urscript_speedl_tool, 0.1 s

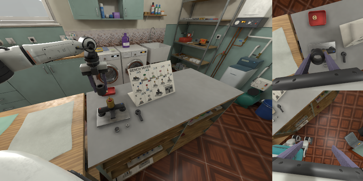R 391 123 -9, 0 100 0, 92 0 -38, 128. L -223 347 460, 0 100 0, 95 0 32, 56. Base. Head 22 38. Camera 554, 0 61 79, 100 0 0

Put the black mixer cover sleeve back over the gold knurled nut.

speedl(in_tool([0.000, 0.000, 0.000, 0.00, 0.00, 0.00]), a=5) # right
rq_move(0) # right
speedl(in_tool([-0.099, 0.093, 0.011, 0.00, 0.00, 0.00]), a=5) # left
rq_move(162) # left
set_base([0.000, 0.000, 0.00])
set_head([0.00, 0.00])
